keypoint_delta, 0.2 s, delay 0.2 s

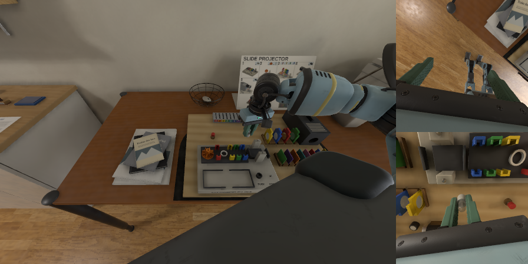R 215 416 381, 0 100 1, -97 1 -23, 16. L -396 118 59, 0 100 0, 91 0 41, 110. Base. Head -24 47. Camera 519, 0 73 68, 100 0 0

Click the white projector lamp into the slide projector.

R414486441484501494515500509 L500500500 B500500500
